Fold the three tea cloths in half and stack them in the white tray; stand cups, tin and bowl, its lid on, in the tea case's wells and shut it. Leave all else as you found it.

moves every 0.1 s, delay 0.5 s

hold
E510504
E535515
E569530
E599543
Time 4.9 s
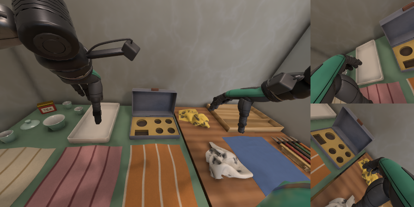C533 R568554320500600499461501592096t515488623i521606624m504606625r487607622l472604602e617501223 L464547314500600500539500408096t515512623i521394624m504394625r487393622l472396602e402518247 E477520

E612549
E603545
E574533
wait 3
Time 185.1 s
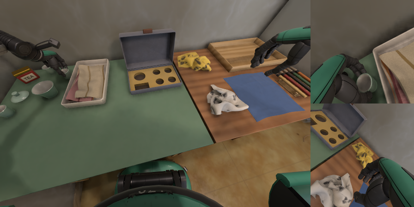C558 R589554320500600500456500590030t515524624i521569626m504570625r487570621l472572609e631528224 L383593360500600500537500407039t515482624i523428625m506428625r490460565l479461559e382531253 E496544

Li499504500r500500497l501499498
L500498500
L500490500
L500480500500501500500m500504499r500499499l500499498
L501474499
L502474498500502500500
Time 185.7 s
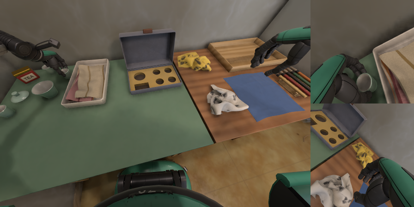C558 R589554320500600500456500590030t515524624i521569626m504570625r487570621l472572609e631528224 L383593360500600500537500407039t515482624i524428625m506428625r490460560l479461555e382531253 E496544

L504477497500502500500i500504499r499499499l500499499
L508480496500503500500
L517482493500504500500
L527483491500505500500r500498499
L537485489500505500500e498493495
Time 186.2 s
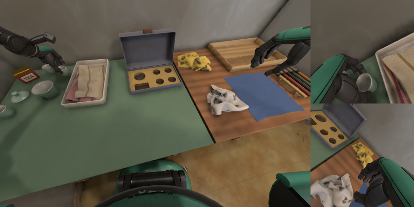C558 R589554320500600500456500590030t515524624i521569626m504570625r487570621l472572609e631528224 L383586360500600500536500407039t515482624i523428626m506428625r490459558l479459552e381529252 E496544

L542487488500505500500
L544490487499505500500
L543494488499506499500t501490499i499505499
L543496489500506499500t501489498m500505498
L543499488500506500500t501488498i499506499m500506498
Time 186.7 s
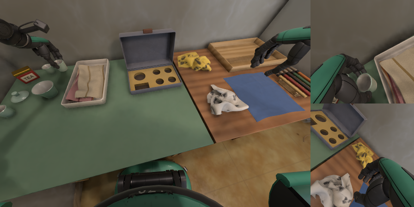C558 R589554320500600500456500590030t515524624i521569626m504570625r487570621l472572609e631528224 L392576357500600501530501405038t515482624i524428625m506428625r490458557l478458551e380527249 E496544

L545499487499506500500t501492499i500504499m500504499
L547499487499506500500e504496509
L548498488500506500500
L548498488500506500500
L548499490500506499500t501490499
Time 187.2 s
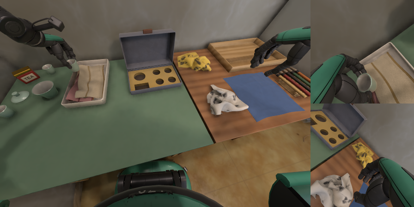C558 R589554320500600500456500590030t515524624i521569626m504570625r487570621l472572609e631528224 L413573351500600501521501402038t515481624i523428625m506429625r490457556l478458551e380526250 E496544

L547499492500506499500t501491499
L546499495500506500500e513497522
L545499498499506500500e516495524
L544500503500506500500t500491499r500500499e519496526
L542499507500506499500e521497526
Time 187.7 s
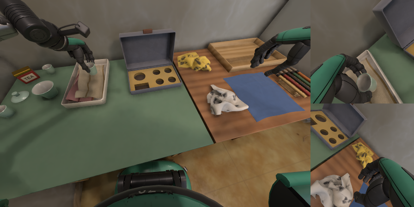C558 R589554320500600500456500590030t515524624i521569626m504570625r487570621l472572609e631528224 L437573345499600500511500401038t515482624i524428625m506428625r490457556l478458551e383525256 E496544

L541501510500505500500e523500527
L541500512500505500500e526499527
L541502513500505500500e528499526
L540502514500505499500e529499524
L539502515500504499500
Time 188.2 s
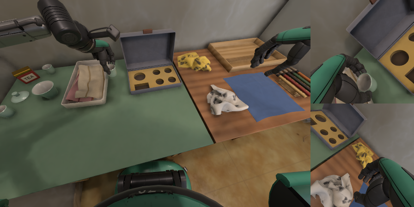C557 R589554320500600500456500590030t515524624i521569626m504570625r487570621l472572609e631528224 L459573344500600500501500400038t515481624i524428625m506428625r490457556l478458551e392524269 E496544

L538502515501504500500t501490498i499505499
L535503515501504500500t501489498i499506499m500505498
L533504516501504500500t501488498m500506498
L529504516500503499500
L526504516500503500500
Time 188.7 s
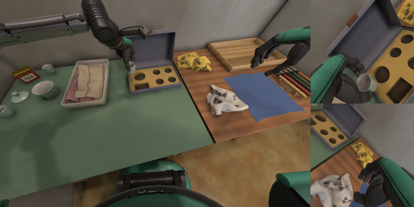C557 R589554320500600500456500590030t515524624i521569626m504570625r487570621l472572609e631528224 L480573350500600499492499400038t515481625i524428625m506428625r490457556l478458551e406523281 E496544

L522506517501503500500e524501509
L519507517501503500500
L516508517501503499500
L514508515
L508505510501502500500t500490498m500505499
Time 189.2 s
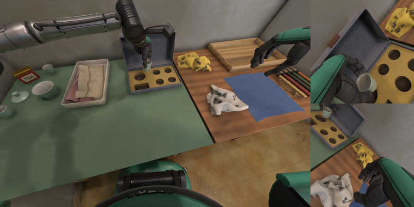C558 R589554320500600500456500590030t515524624i521569626m504570625r487570621l472572609e631528224 L496575358500600499486499401038t515481624i524428625m506429625r490457556l478458551e421525289 E496544

L503501503t500491498i500505499m500504499
Lt500492499i500504500
hold
Lt501492499
Li499504499
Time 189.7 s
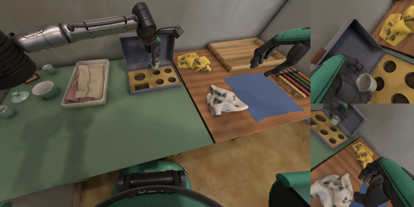C557 R589554320500600500456500590030t515524624i521569626m504570625r487570621l472572609e631528224 L505579367500600500481500402038t515481624i524428625m506429625r490457556l478458551e430527293 E496544

L500500500
L502503500
L503507499
L503512499
L501514499
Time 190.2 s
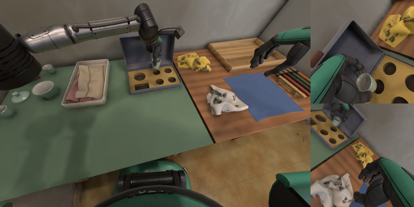C557 R589554320500600500456500590030t515524624i521569626m504570625r487570621l472572609e631528224 L505580367500600500480500402038t515482624i524428626m506428625r490457556l478458551e430527293 E496544

L500515500
L499514500
L500512500
L500510500
L500508499
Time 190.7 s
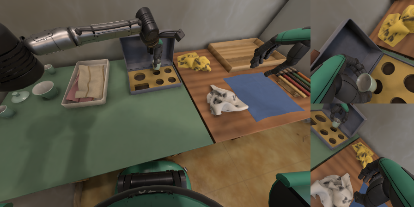C557 R589554320500600500456500590030t515524624i521569626m504570625r487570621l472572609e631528224 L506583367500600500480500402038t515482624i524428625m506428625r490457556l478458551e431529293 E496544

L500507499
L500505500
L500503500
L500501500
hold
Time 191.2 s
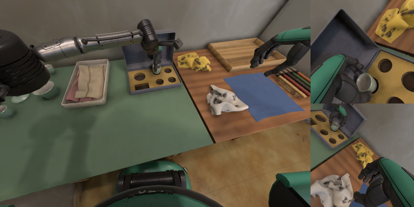C557 R589554320500600500456500590030t515524624i521569626m504570625r487570621l472572609e631528224 L506589367500600500480500402038t515482624i524428625m506428625r490457556l478458551e431532293 E496544

hold
hold
L500500499
hold
L500501500
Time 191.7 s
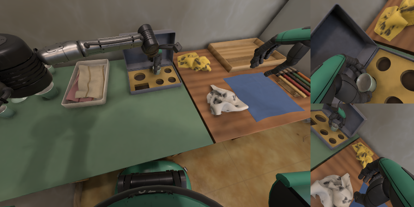C557 R589554320500600500456500590030t515524624i521569626m504570625r487570621l472572609e631528224 L506592367500600500480500402038t515482624i524428625m506428625r490457556l478458551e432533293 E496544

hold
L500500500
hold
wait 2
Lt500494499i500503499m500503499
Lt500498500i500501500m500501500
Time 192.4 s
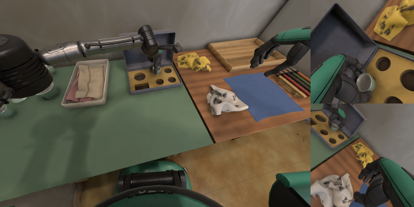C557 R589554320500600500456500590030t515524624i521569626m504570625r487570621l472572609e631528224 L506592367500600500480500402038t515482624i524428625m506428625r490457556l478458551e432534293 E496544

Lt500501500i500499500m500499500
Lt500501500i500498500m500498500
Lt500502500i500498500m500498500
Lt500502500i500497500m500497500
Lt500505500i500494500m500493500r500501501l500501501
Lt500509500i500490500m500489500r500503503l501502503
Lt500507500i500491500r500502506l500502505
Lr500501504
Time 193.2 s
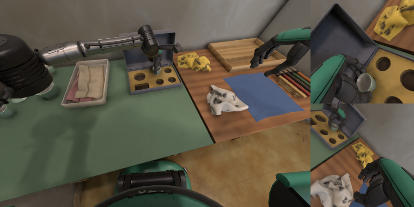C557 R589554320500600500456500590030t515524624i521569626m504570625r487570621l472572609e631528224 L506592367500600500480500402042t515484624i524426625m506426625r490457556l478458551e432533293 E496544

Lr500500503
Lr500500502l500500502
Lr500500502
Lr500500502l501500502
Lt500499500r500500502
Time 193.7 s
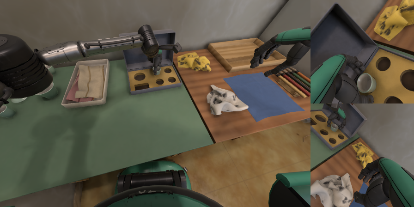C557 R589554320500600500456500590030t515524624i521569626m504570625r487570621l472572609e631528224 L506592367500600500480500402061t515492624i524415625m506415625r490460561l478461555e432533293 E496544

Lr500500502l501500502
Lr500500502
hold
L500495500e500494501
L500486499
L500478498500499500500
L498476497500498500500
L494477493500497500500
L487478487500496500500
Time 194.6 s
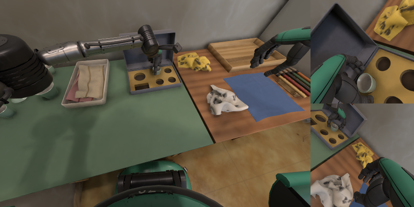C557 R589554320500600500456500590030t515524624i521569626m504570625r487570621l472572609e631528224 L506591367500600500480500402062t515492624i524415625m506415625r490460566l479461559e432533293 E496544

L480479483500495500500
L475483480499494500500e474488491
L472487480499493500500
L470491482499492500500
L467494483499492500500
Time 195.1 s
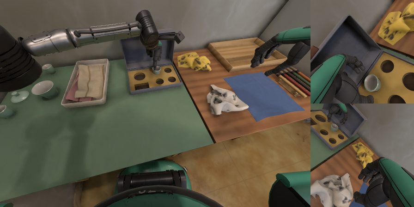C558 R589554320500600500456500590030t515524624i521569626m504570625r487570621l472572609e631528224 L504580364500600501484501401062t515492624i524415625m506415625r490460566l479461559e428527292 E496544

L463495484500491500500
L460495485500490500500e470496482
L458496485500490501500e472494481
L457496486499490501500
L456498487499490500500
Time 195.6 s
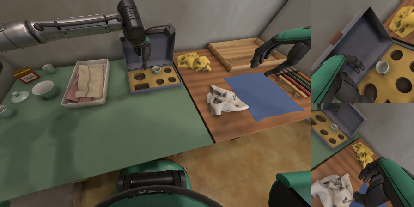C557 R589554320500600500456500590030t515524624i521569626m504570625r487570621l472572609e631528224 L490574355500600500496500400062t515492624i524415625m506415625r490460566l479461559e414524286 E496544

L456498489499489500500
L456500491499489500500
L456500494500489500500e480499478
L454500497500489501500
L452499501500488501500
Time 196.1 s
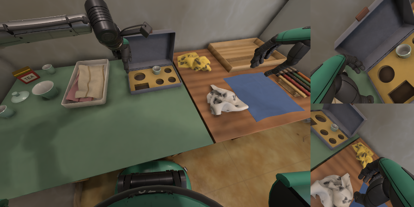C557 R589554320500600500456500590030t515524624i521569626m504570625r487570621l472572609e631528224 L469573348500600501514500401062t515492624i524415625m506415625r490460566l479461559e399523276 E496544

L451500503499488500500
L450500505500489500500
L450500507500489500500
L450500508500489500500e492499487
L451500509500488500500
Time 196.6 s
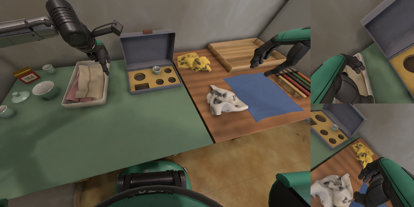C557 R589554320500600500456500590030t515524624i521569626m504570625r487570621l472572609e631528224 L446573345500600500533500405062t515492624i524415625m506415625r490460566l479461559e389524265 E496544

L452499509500488501500
L453499510500489501500
L454500510500489501500
L455501511500489500500
L456501513500489500500e501498501
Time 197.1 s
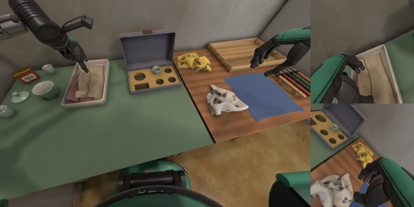C558 R589554320500600500456500590030t515524624i521569626m504570625r487570621l472572609e631528224 L421572348501600500551500414062t515492624i524415625m506415625r490460566l479461559e383524256 E496544

L456502514500490500500
L457502515501490501500
L458504514500490501500
L461504515501490501500
L463504514500491500500
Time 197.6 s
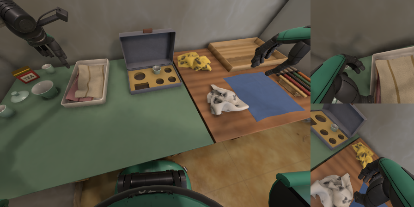C558 R589554320500600500456500590030t515524624i521569626m504570625r487570621l472572609e631528224 L398573354501600499566499425062t515492624i524415625m506415625r490460566l479461559e383525255 E496544

L465505513500491501500
L467505512501491501500
L470506511501492501500
L473506509500493500500e511500514
L477508508500494500500e512500515
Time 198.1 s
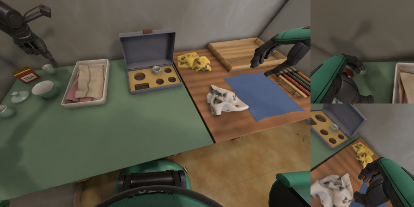C558 R589554320500600500456500590030t515524624i521569626m504570625r487570621l472572609e631528224 L378575361501600499578499437062t515492624i524415625m506415625r490460566l479461559e386526260 E496544

L479511506501495501500
L482516505501496501500
L483518504500496501500
L488515504
hold
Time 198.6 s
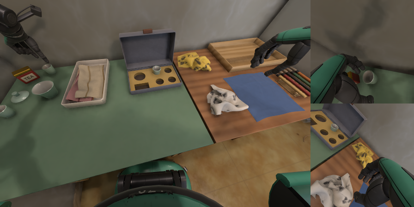C558 R589554320500600500456500590030t515524624i521569626m504570625r487570621l472572609e631528224 L363578366501600499586499448062t515492624i524415625m506415625r490460566l479461559e391526268 E496544

hold
hold
L500499499
L500500500
L500503500
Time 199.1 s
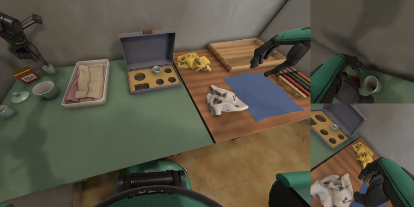C557 R589554320500600500456500590030t515524624i521569626m504570625r487570621l472572609e631528224 L356586369500600499588500453062t515492624i524415625m506415625r490460566l479461559e396530273 E496544

L500507500
L500510500
L500511501
L500512501
L499512500
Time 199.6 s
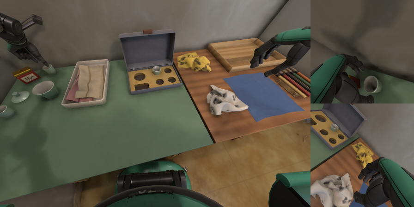C557 R589554320500600500456500590030t515524624i521569626m504570625r487570621l472572609e631528224 L356586369500600500588500453062t515492624i524415625m506415625r490460566l479461559e396530273 E496544

L499510500
L499508500
L500505500
hold
hold
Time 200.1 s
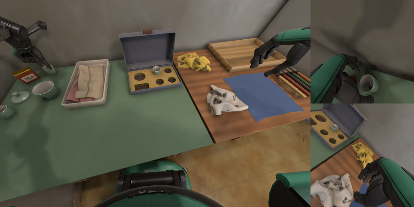C557 R589554320500600500456500590030t515524624i521569626m504570625r487570621l472572609e631528224 L356591369500600500588500453062t515492624i524415625m506415625r490460566l479461559e397533274 E496544

L500499500
hold
Lt500495500i500506500m500505500
hold
Lt500495500m500505500
Lt500496500i500505500m500505500
Lt500496500i500505500m500505500
Lt500496500i500505500m500505500
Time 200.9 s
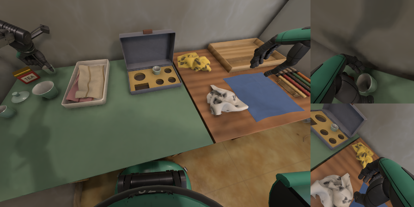C557 R589554320500600500456500590030t515524624i521569626m504570625r487570621l472572609e631528224 L356594369500600500588500453062t515492624i524415625m506415625r490460566l479461559e397534274 E496544

Lt500496500i500505500m500505500
Lt500496500i500505500m500505500
Lt500496500i500505500m500505500
Lt500499500i499500500m500501500
Lt501494499i499501500m500502499
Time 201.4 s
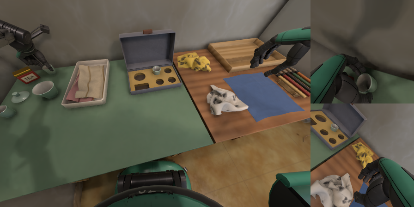C557 R589554320500600500456500590030t515524624i521569626m504570625r487570621l472572609e631528224 L356594369500600500588500453046t515484624i524424625m506423625r490460566l479461559e397534274 E496544

Lt501490498i499503499m500503498r500500497l500500498
Lt501488498i500505499m500505498
Ll501500497
Lt500489499i500507499m500507499r500500497
Ll501499498
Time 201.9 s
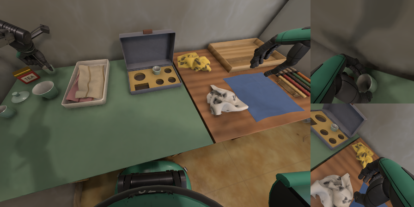C557 R589554320500600500456500590030t515524624i521569626m504570625r487570621l472572609e631528224 L356594369500600500588500453040t515483625i523428625m506427626r490460566l479461559e397534274 E496544

Lt500489498i499506499r500500497l500500498
hold
Lt500488498r500500497l500500498
L500497500
L501488499
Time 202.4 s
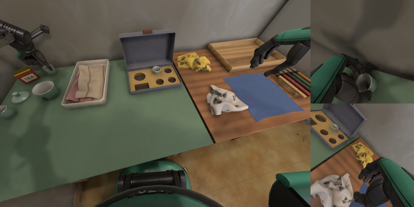C557 R589554320500600500456500590030t515524624i521569626m504570625r487570621l472572609e631528224 L356594369500600500588500453038t515481625i524429625m506428625r490460561l479460555e397534274 E496544

L501477499500501500500t501488498r499499498l500499498
L502472498500503500500
L503473496500504500500
L508477494500505500500
L515480492500507499500r500498499l500499499e484488482
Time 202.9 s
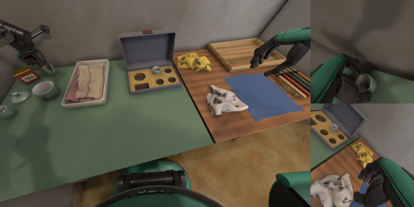C557 R589554320500600500456500590030t515524624i521569626m504570625r487570621l472572609e631528224 L356591369500600500588500452038t515481624i524429625m506428626r491460558l479460553e397533274 E496544

L526483488500508499500
L535484485500509500500
L543486483500509500500
L547488483500510499500
L549492483499511499500
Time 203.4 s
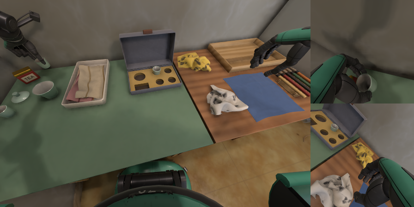C557 R589554320500600500456500590030t515524624i521569626m504570625r487570621l472572609e631528224 L359580367500600500584500446038t515481624i524429625m506428626r490459556l478459551e391528268 E496544

L548495485499511499500
L548497486499512500500e495497490
L549498486500512499500e497496494
L551498487500513499500
L552498487499513499500
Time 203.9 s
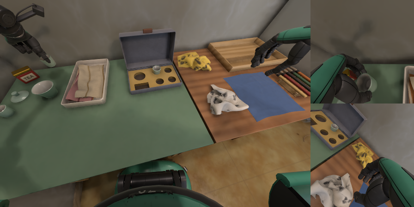C558 R589553320500600500456500590030t515524624i521569626m504570625r487570621l472572609e631528224 L380573359500600501574501433038t515481624i524429625m506428626r490457556l478458551e384525257 E496544

L553499488499513500500
L554499489500513500500
L555499490500513500500e505497509
L556498490500514499500e507495512
L556498491499514499500
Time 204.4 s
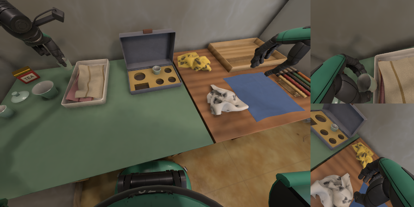C557 R589554320500600500456500590030t515524624i521569626m504570625r487570621l472572609e631528224 L405572352500600500558500419038t515481624i524429625m506428626r490457556l478458551e382525254 E496544

L556499492499514499500
L555499495500513500500
L555499496500513500500
L555500496500512500500e519496524
L555500497500511499500e522495525
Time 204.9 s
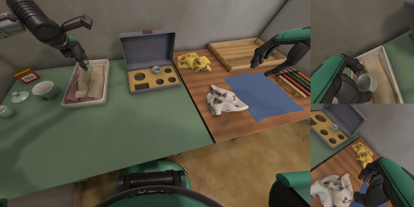C558 R589554320500600500456500590030t515524624i521569626m504570625r487570621l472572609e631528224 L435572347500600500536500407038t515481624i524429625m506428626r490457556l478458551e385523259 E496544

L554500499500511499500e524496525
L554500500500511499500e526499525
L553500501500510500500e529499525
L552501501500510500500e531500524
L551502503500510500500e532500522
